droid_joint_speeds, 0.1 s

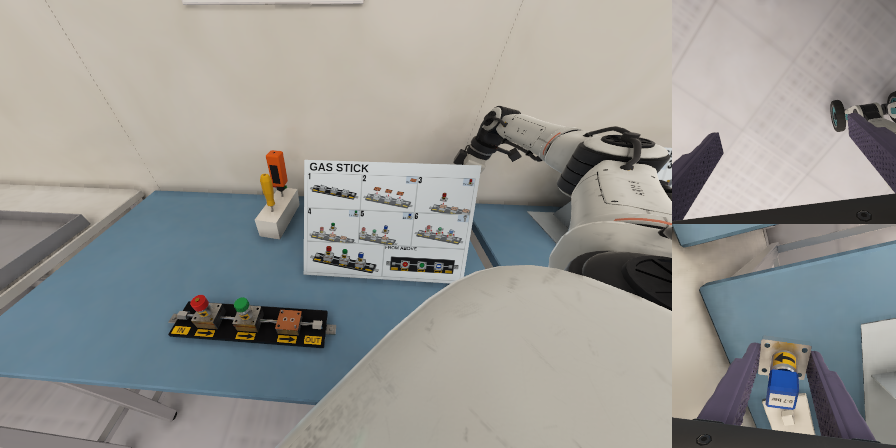R joints 83 85 -88 43 -75 81 -67, 357 -740 939, 20 9 -98, -41 91 0, 48. L joints 11 129 -2 91 129 -99 0, 329 500 1210, 0 0 -100, 0 -100 0, 128. Torso joints 393. Base. Head -41 41. Camera 133 -56 1370, 56 -50 -66, -66 -75 0

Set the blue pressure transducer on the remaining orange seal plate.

[0.43, 0.14, 0.35, 0.33, -0.55, 0.52, 0.38, 0.67, 0.01, 0.00, -0.01, 0.01, 0.00, 0.00, 0.00, 0.00, 0.000, 0.000, 0.000, 0.00, 0.00, 0.00]
